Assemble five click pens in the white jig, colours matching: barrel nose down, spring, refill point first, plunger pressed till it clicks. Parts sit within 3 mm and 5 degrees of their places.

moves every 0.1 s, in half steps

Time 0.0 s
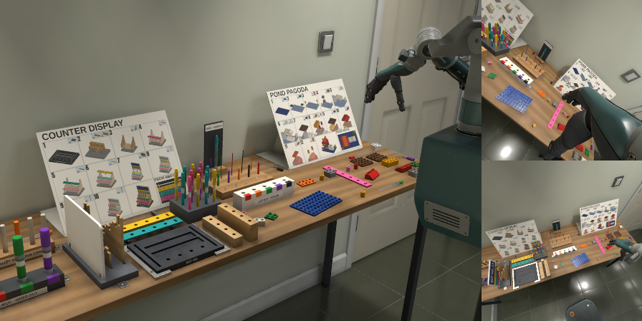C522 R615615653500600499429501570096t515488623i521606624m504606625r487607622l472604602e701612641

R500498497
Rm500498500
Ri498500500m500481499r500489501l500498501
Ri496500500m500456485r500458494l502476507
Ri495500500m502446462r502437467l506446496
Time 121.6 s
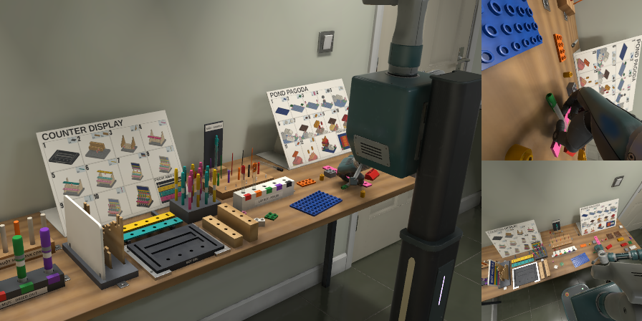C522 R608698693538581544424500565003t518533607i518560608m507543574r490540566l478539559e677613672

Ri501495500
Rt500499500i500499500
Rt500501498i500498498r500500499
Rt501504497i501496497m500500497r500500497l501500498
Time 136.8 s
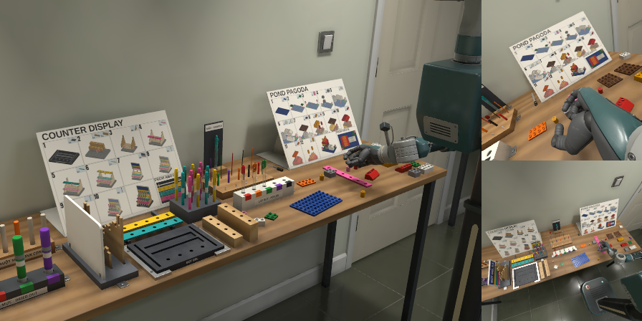C522 R598678691414550500501503600015t517526606i518567608m506543574r490540566l479539560e709652706

R528492529502500499500t500504499i500496498m500500499r500500499l500500499
R537494538505498489500t500501500i500499500m500500501r499500500
R537496538508494477500t500503499i500497499m500500499r500500499e532450531
R531496534511492470500t500500501i500500501m500500501r500500501e520450532
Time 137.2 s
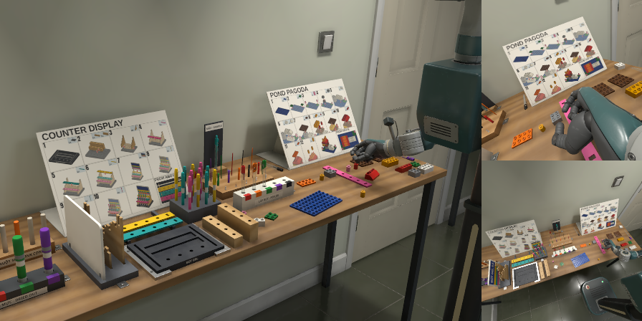C522 R606677700420560500499499600010t517529606i518564607m506543574r490540566l479539559e717644711

R528498529511492468500t500501500i500498500m500500499r500501500e512456528
R526500526512492465500t501504499i501495499m500500498r500501498l500501498
R525500524512490465500t500501500i500501500m500500501r500501500l500500501
R523498525510488466500t500499501i500502501m500500501r500500501l500500501
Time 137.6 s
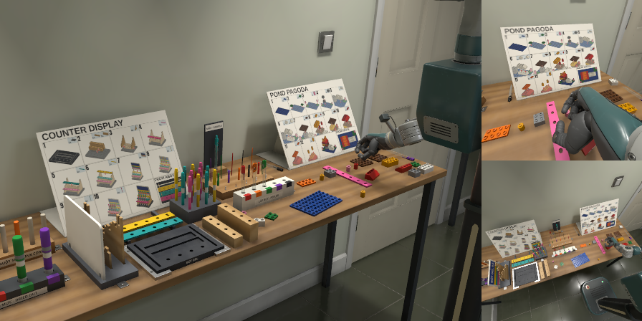C522 R612678706438578500490492599008t518531606i518563607m506543574r490541565l479539559e718636716

R522500524509488467500
R522500524507488465500
R521500522507486465500
R521500522506484467500
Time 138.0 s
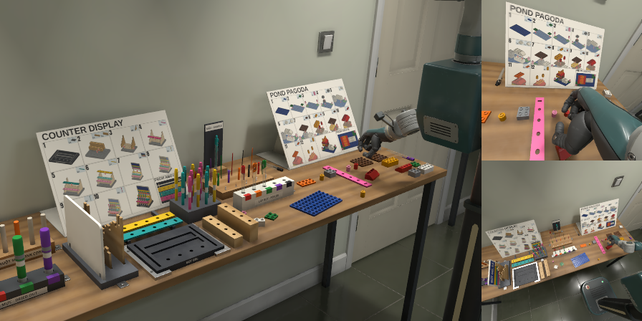C522 R618679712459591499477490597010t517529607i518565608m506543574r490541566l479539559e719629720

R521500522503484466500
R521500522501482467500
R521500522501480470500e502462513
R519500521501480470500
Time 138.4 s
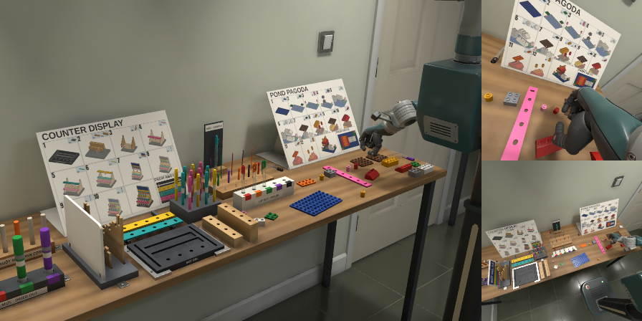C522 R623679717483598496462497592010t517529607i518565608m506543574r490541566l479539559e719622723

R518500522500480468500
R519502521498478470500
R519500521496476473500
R519500521494474475500
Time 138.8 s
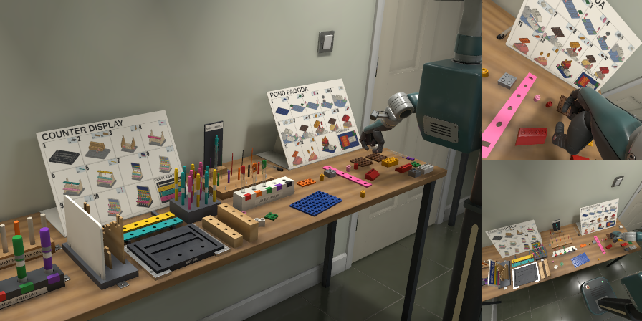C522 R629680722505600493447509584010t517529607i518565608m506543574r490541566l479539559e719616725

R518502522494474475500
R517502520493472476500
R517502520492470479500
R519502521492470481500
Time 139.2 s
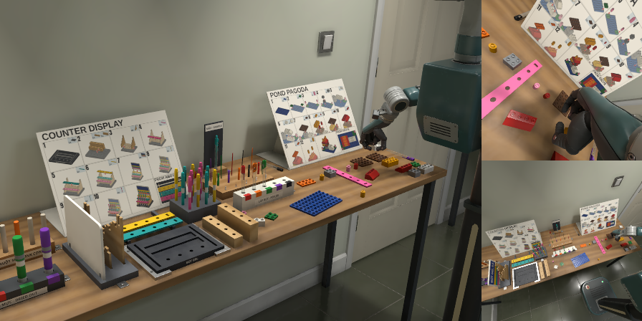C522 R633681727524597491433524570010t517529607i518565608m506543574r490541566l479539559e719612726

R519502521490470483500
R519502521490468485500
R518504519489466488500
R518504519490466490500
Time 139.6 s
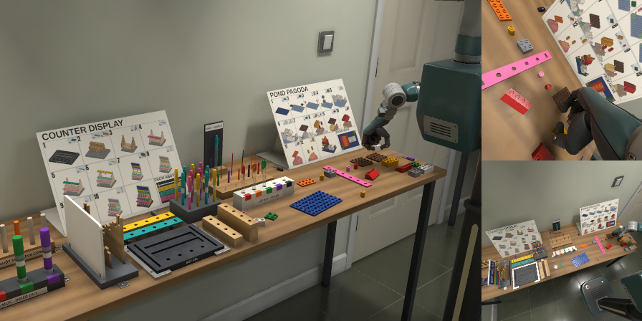C522 R638681731536593490421536550010t517529607i518565608m506543574r490541566l479539559e721609726

R519504521490466492500
R519504521490464497500
R519502521493464500500
R519502521492464503500
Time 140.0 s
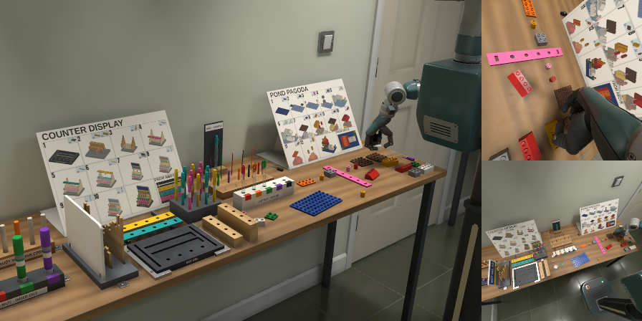C522 R642682737540591494412540524010t517529607i518565608m506543574r490541566l479539559e723608725

R520504518492464503500
R520504518495464506500
R519504521496464512500
R522504521498466514500e525486490
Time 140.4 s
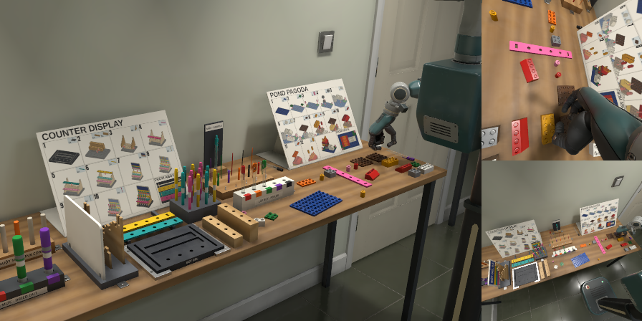C522 R646684741534594500406534498010t517529607i518565608m506543574r490541566l479539559e727607724

R521504519500466514500
R521502519504466517500
R522504521505468518500
R522504521507470520500
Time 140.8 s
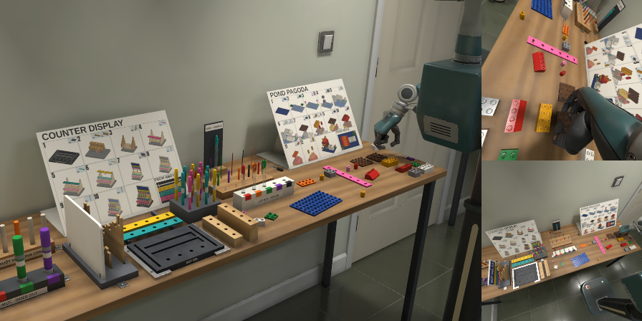C522 R650685747521597509406522476010t517529607i518565608m506543574r490541566l479539559e732605721

R522504521509470520500
R522506521513472522500
R523506523515474524500
R524506520516474523500
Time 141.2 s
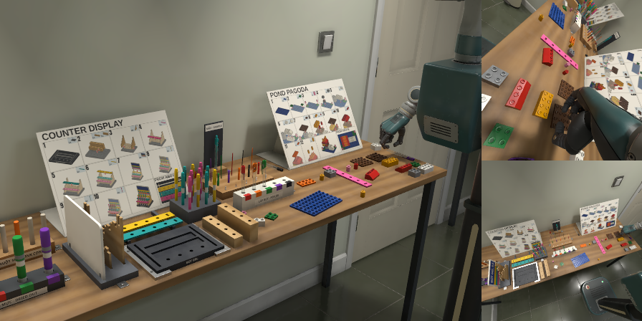C522 R655686752501598520410509458010t517529607i518565608m506543574r490541566l479539559e738604717

R525504522518476522500
R525506522521478522500
R525508522522480521500
R526508523525480522500
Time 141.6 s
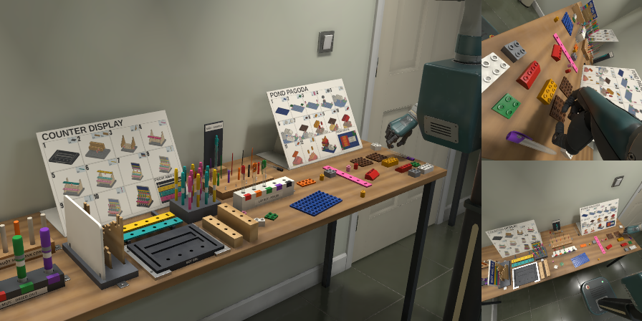C522 R659688758480592533416502445010t517529607i518565608m506543574r490541566l479539559e742602714

R527510525525482522500
R532514531524484520500
R537518538520488515500
R532524531511492509500
